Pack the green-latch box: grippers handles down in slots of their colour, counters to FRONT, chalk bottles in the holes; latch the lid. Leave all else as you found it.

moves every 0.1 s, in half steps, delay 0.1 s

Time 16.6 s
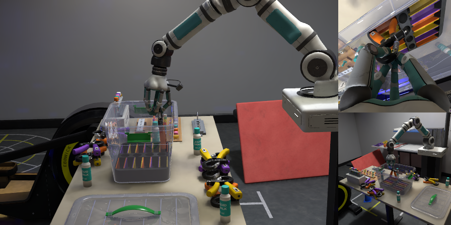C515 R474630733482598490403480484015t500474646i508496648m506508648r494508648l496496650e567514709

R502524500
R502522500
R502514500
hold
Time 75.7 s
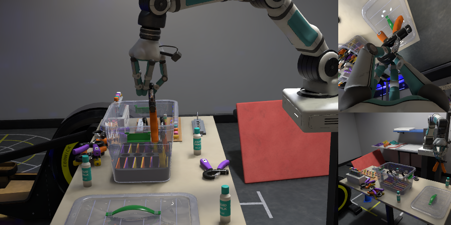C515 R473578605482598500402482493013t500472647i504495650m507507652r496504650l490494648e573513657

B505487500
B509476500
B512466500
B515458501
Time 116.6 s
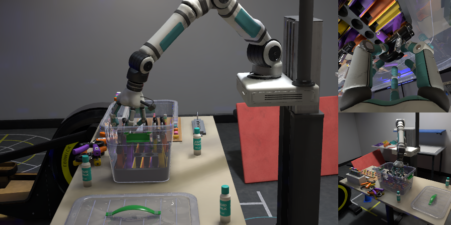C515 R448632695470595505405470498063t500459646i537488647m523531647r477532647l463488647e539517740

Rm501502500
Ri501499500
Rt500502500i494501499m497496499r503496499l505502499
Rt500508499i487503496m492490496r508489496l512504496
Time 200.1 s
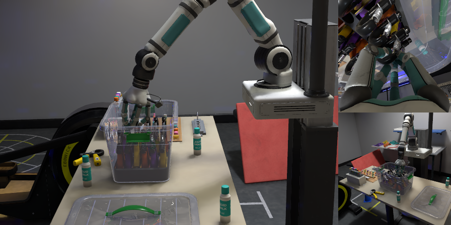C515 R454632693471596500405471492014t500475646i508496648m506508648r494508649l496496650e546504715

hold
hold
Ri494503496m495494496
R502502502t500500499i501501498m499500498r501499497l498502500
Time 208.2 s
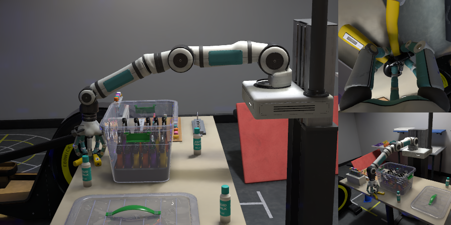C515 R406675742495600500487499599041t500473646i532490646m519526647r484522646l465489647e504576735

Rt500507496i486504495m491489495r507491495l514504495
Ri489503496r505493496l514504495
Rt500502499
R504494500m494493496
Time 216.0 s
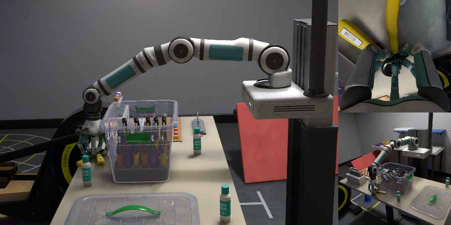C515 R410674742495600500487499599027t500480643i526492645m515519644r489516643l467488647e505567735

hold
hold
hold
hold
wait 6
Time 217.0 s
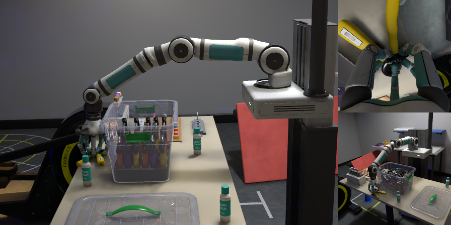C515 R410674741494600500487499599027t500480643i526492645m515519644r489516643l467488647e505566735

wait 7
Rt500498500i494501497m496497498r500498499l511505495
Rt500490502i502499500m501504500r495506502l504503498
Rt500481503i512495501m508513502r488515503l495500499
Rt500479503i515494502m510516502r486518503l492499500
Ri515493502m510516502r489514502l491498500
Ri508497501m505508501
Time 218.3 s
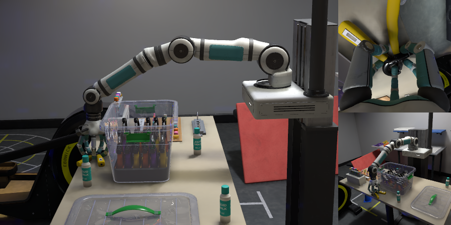C515 R410674741495600500487499599066t500458646i539487646m524533646r477533646l461487646e505567735

Rt500498500l497499500
hold
Ri500501500m500499500
R502500500500500498500r499502500
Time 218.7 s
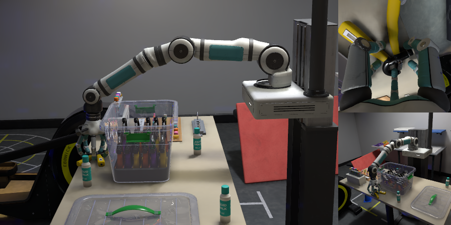C515 R410674741495600500487499599072t500456646i542486646m526536646r475535646l458486646e505567735

R502502498
R500504498500500496500r499502501
R502502498
R502504498498502496500
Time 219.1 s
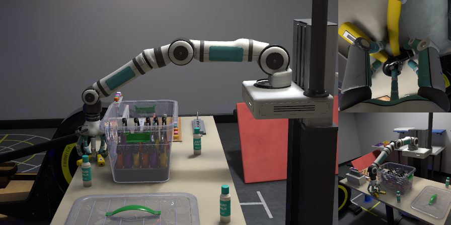C515 R410675741498600501487499599072t500456646i542487646m526535646r474536647l458486646e504571735

R502502498
R502502498500500498500
R502502498500500498500
hold
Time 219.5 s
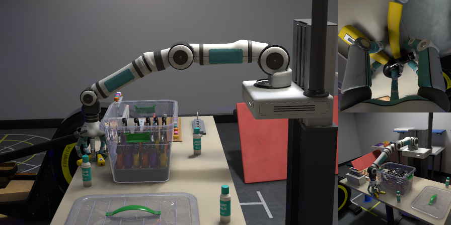C515 R410676740500600500487500599073t500456646i542487646m526535646r474536647l458486646e504574735

hold
R504500500r500499499
hold
Rr500499500
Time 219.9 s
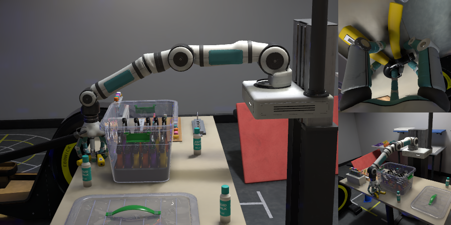C515 R410676740500600500487500599072t500456646i542487646m526535646r474536647l458486646e504574735

Ri499499500
Rt500503500i497500500m498498500r502498500l502501500
Rt500506500i494501500m496495500r504495500l506502500
Rt500509500i491503500m494493500r506493500l509503500
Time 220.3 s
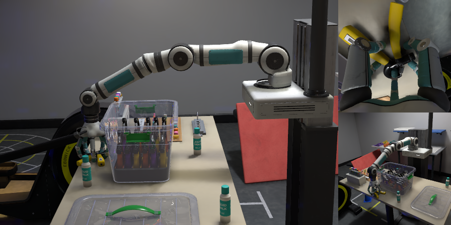C515 R410676740500600500487500599070t500457646i541487646m526535646r474535646l459487646e504574735

Rt500510500i490503500m493491500r507491500l511503500
Rt500511500i489504500m493491500r507491500l508502500
Ri499500500m500499500r505493500l501500500
Rt500500499i496501498m498497498r501498498l505502498
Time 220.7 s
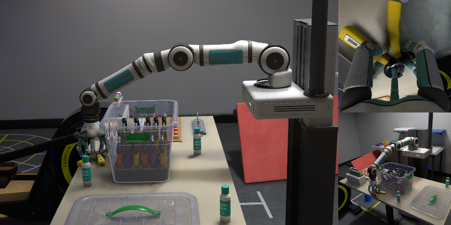C515 R410676740500600500487500599047t500470647i533490647m520527647r482525647l464489647e504574735

Rt500500498i492502496m495494496r502496497l510503496
Rt500503497i489503495m493491495r504494495l513504495
Rt500504498i490503496r504495497
Rm495494497
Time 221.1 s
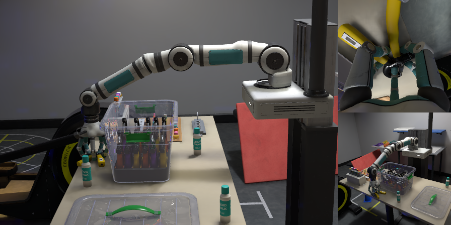C515 R410676740500600500487500599038t500473644i529491645m518524644r485520643l466489646e504574735

hold
hold
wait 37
R502490500
R502476500
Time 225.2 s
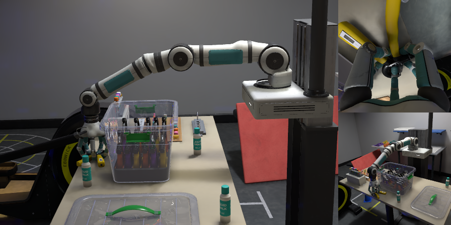C515 R410676740500600500487500599037t500474644i529492644m518523644r486520643l466489646e504574735

R500462502
R496454502
R496454502r500499500
R494456501
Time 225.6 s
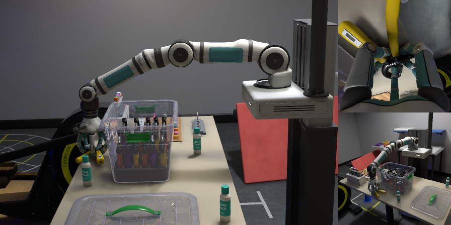C515 R409669740500600500487500599036t500474644i529492644m518523644r486519643l466489646e504569735

R496466502
hold
hold
hold
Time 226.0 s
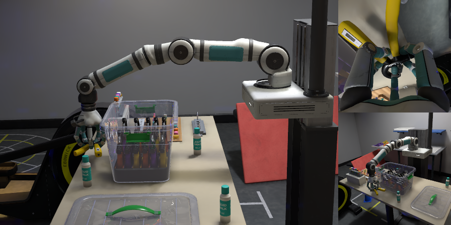C515 R408664740500600500487500599036t500474644i529492644m518523644r486519643l466489646e505568735

R502496500
hold
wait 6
R498466502500500504500
R494434501499500508500
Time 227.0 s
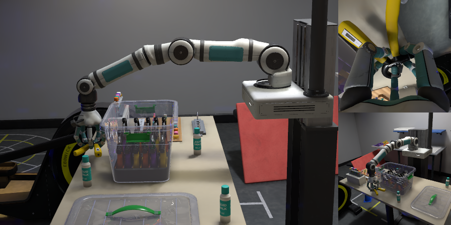C515 R408664740500600500487500599036t500474644i529492644m518523644r486519643l466489646e505566735

R492408501501500510500
R494402501501500510500
R494392501499500510500
R498388502499500508500
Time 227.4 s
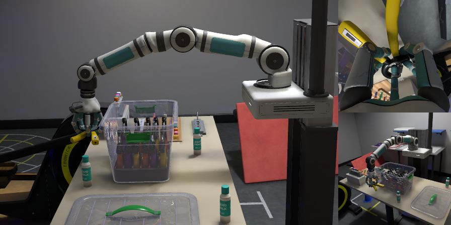C515 R405642740491600501488498599036t500474644i529492644m518522644r486519643l466489646e508550734

R500382502499500506500
R504380498500498504500
R513382493502490500500
R526392485502478498500
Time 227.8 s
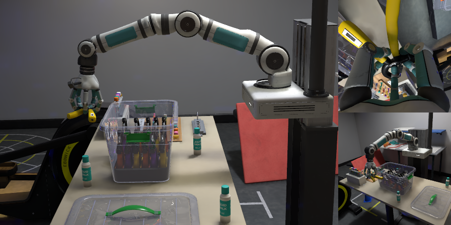C515 R406617740488599501485497599036t500474644i529492644m518522644r486519643l466489646e514537734

R546426473504458498500
R563464461506440499500
R572490454506432497500
R572496454506430497500
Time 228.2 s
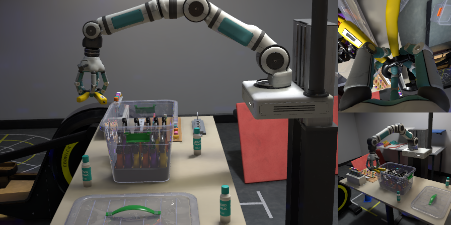C515 R417607732489599501448494585036t500474644i529492644m518522644r486519643l466489646e524522730

R572498456506430497500
R572496456506430497500
R572496456506430497500
R572496454506430497500
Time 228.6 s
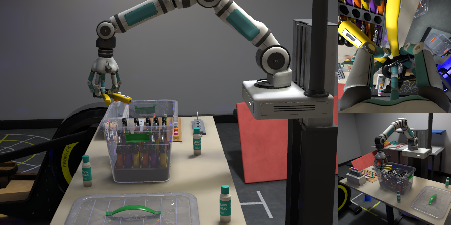C515 R430607724490600501416491553036t500474644i529492644m518522644r486519643l466489646e535511727

R572496454504430497500
R570498456504432497500
R570498456504432497500
R572496456504430497500
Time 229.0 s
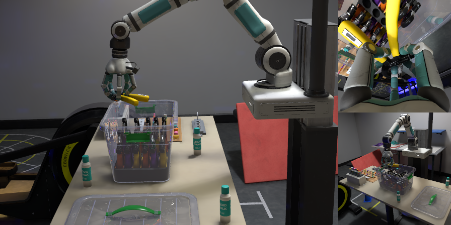C515 R447607712492600500400492497036t500474644i529492644m518522644r486519643l466488646e545503724

R572496456504430497500
R572496456504430497500
R572496456504430497500
R572496456504430498500
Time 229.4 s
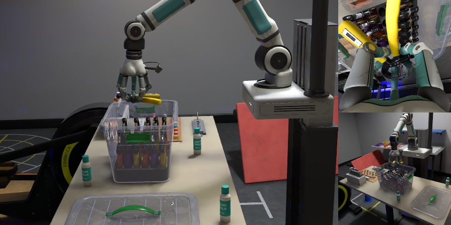C515 R461607704493600500412494453036t500474644i529492644m518522644r486519643l466488646e555498722

R572496456504430498500
R570496456504430497500
R570498456504430497500
R572498454502430496500
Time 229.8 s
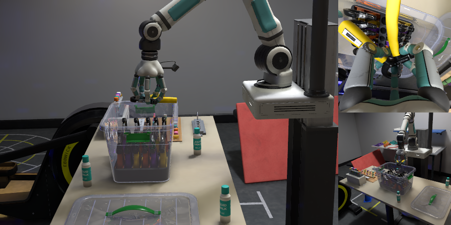C515 R477607693495600500452498412036t500474644i529492644m518522644r486519643l466488646e565494720

R572496454502432496500
R572496456502432498500
R572498456502430498500
R572498456502430498500
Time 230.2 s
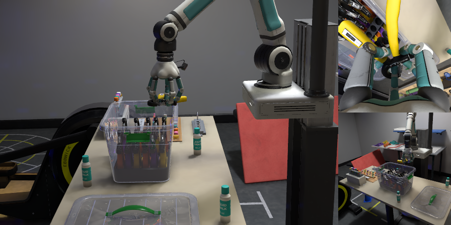C515 R491607684496600500495500400036t500474644i529492644m518522644r486519643l466488646e574492720

R572496456502430498500
R572496456500430496500
R570496456500430496500
R570498456500430498500
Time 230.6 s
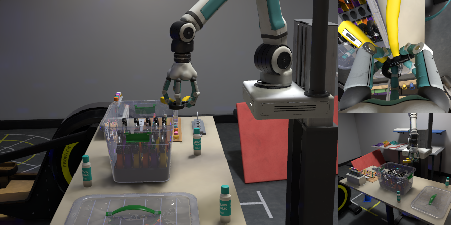C515 R506607674498600500546501411036t500474644i529492644m518522644r486519643l466488646e581490722

R572498456500430498500
R572498456500432498500
R570498456500432498500
R568500456500430498500
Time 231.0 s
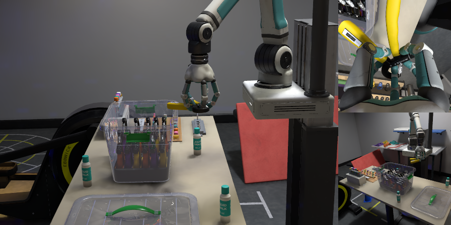C515 R523607663499600500587501451036t500474644i529492644m518522644r486519643l466488646e586490723

R568512458500432498500
R565528459498436498500
R557552464498444498500
R548572471498454498500
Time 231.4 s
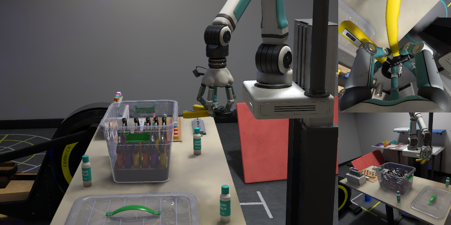C515 R537614654500600500600500497036t500474644i529492644m518522644r486519643l466488646e585490720

R533584480498468498500
R520586488498480500500
R510586497
R506584501500496500500
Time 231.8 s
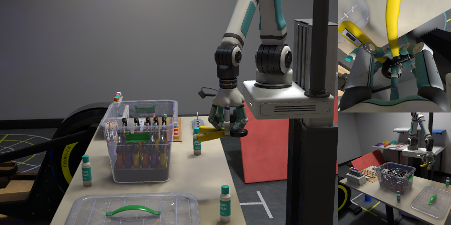C515 R542630651501600500599499514036t500474644i529492644m518522644r486519643l466489646e578493707

R502582502
R500582502
R500580502
R502580502
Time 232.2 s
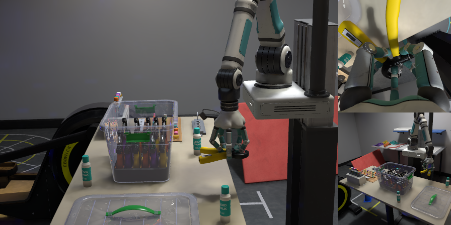C515 R542651651502600501599498515036t500474644i529492644m518522644r486519643l466489646e569500694

R502576502
R502572502
R500562502
R500554502
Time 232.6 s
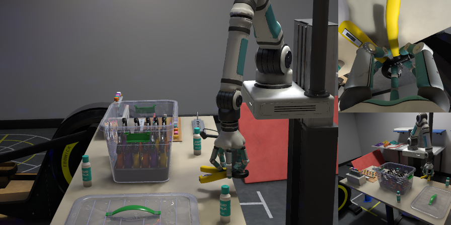C515 R542667651502600500599498515036t500474644i529492644m518522644r486519643l466489646e562509682

R500546502498500502500
R502538502
R502520502
hold
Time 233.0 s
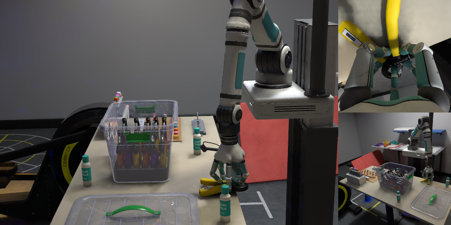C515 R542675651501600500599499515036t500474644i529492644m518522644r486519643l466489646e558515677

hold
hold
R502498502
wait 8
Rt500497501i497500499m498499499r499502500l509503497
Rt500490502i504497501m502505501r494508502l501501499
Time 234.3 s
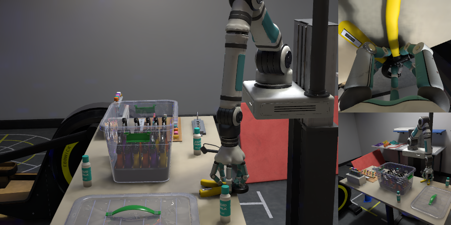C515 R542675651501600500599499515037t500474644i529492644m518523644r486520643l466489646e558515677

Rt500484503i511495502m507511502r490514503l494498500
Rt500485502i512494502m507512502r490514503l492498501
Rt500491501i510496501m506510502l492498501
Rm503505501l496499501
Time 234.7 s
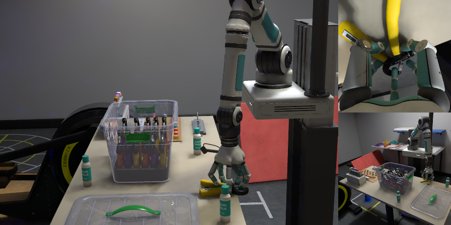C515 R542675651501600500599499515068t500457646i540487646m525534646r476533646l460487647e558515677

Ri502499500
Rr499502501
R502488502r499502501
R502472502
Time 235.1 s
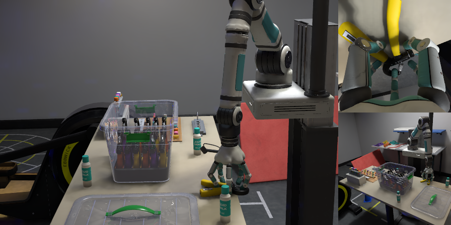C515 R542674651501600500599499515072t500456647i542486646m526536647r474535647l458486647e559515677

R502462502
R500464500
R500476500
hold
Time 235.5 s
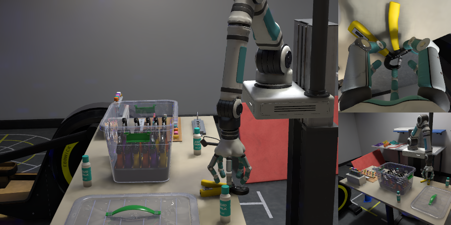C515 R542668651501600499599499515072t500456647i542486646m526536647r474536647l458486647e561510682

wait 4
R500498502
hold
hold
R521502494500510500500t500501500m499499500r501498500l501500500
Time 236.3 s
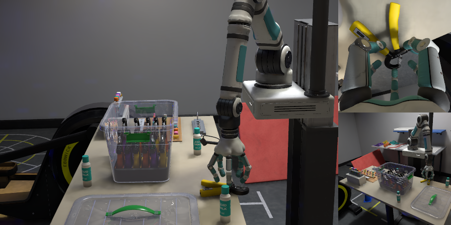C515 R542668650501600500599499514072t500456647i542486646m526536647r474536647l458486647e561510682

R544506487500520500500t500504500i496501500m497496500r503496500l505501500
R565514480500526502500t500507500i493503500r503495500l506502500
R571520476500528502500t500505500i494502500m497496500r504495500l506502500
R560530483500522500500t500505500i496502500m497496500r504495500l506502500
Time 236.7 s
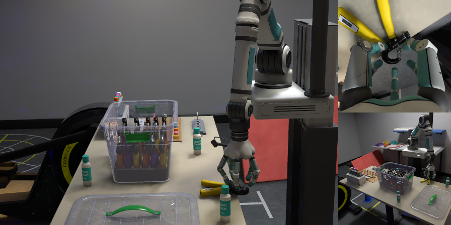C515 R555671646500600500600500495060t500462647i536488646m523532647r478531647l464488647e568511676

R542536489500516500500t500504500i496502500m497496500
R523538495t500503499i495502499m497496499r503495498l505502498
R512532497t500510496i486504495m492488495r509488494l514505494
R506518501t500501500i499500500m499499500r500499500l500501500
